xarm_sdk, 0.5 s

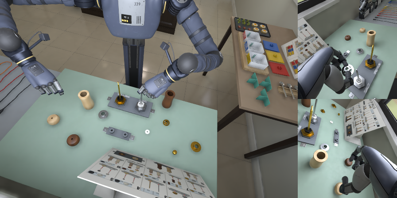R 471 -303 192, 0 0 -100, 65 76 0, 29, tips 16 16 107, 16 78 107, 6 43 74, -10 40 66, -21 39 59. L 456 76 198, -31 -25 -91, -64 77 1, 5, tips 18 -32 106, 19 -59 108, 6 -45 63, -10 -43 56, -22 -42 51. Base. Camera 847 41 711, -55 8 -83, 1 100 9
right.set_servo_cartesian([471.2, -302.5, 192.2, -180.0, -0.3, 139.8])
right.set_gripper_position(260)
right.move_thumb(15.5, 16.2, 106.8)
right.move_index(16.0, 77.7, 107.3)
right.move_middle(6.3, 43.4, 74.1)
right.move_ring(-10.0, 39.8, 66.0)
right.move_little(-21.1, 38.8, 59.4)
left.set_servo_cartesian([456.4, 76.2, 198.0, 179.5, -23.8, -139.9])
left.set_gripper_position(41)
left.move_thumb(18.0, -32.4, 106.0)
left.move_index(18.6, -59.2, 108.1)
left.move_middle(6.4, -44.9, 63.1)
left.move_ring(-9.8, -42.7, 56.4)
left.move_little(-21.6, -41.9, 51.4)
base.move(0.0, 0.0, 0.0)

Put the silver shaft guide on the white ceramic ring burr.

right.set_gripper_position(261)
right.move_thumb(15.2, 15.5, 106.9)
right.move_index(16.1, 78.3, 107.2)
right.move_middle(6.3, 43.5, 74.2)
right.move_ring(-10.0, 39.7, 66.0)
right.move_little(-20.8, 38.8, 59.4)
left.set_servo_cartesian([442.4, 64.6, 192.3, 179.7, -24.1, -140.0])
left.set_gripper_position(16)
left.move_thumb(17.9, -32.8, 105.2)
left.move_index(18.7, -56.1, 106.0)
left.move_middle(6.3, -44.3, 65.2)
left.move_ring(-9.8, -42.2, 57.8)
left.move_little(-21.0, -41.4, 52.5)
base.move(0.1, 0.0, 0.0)
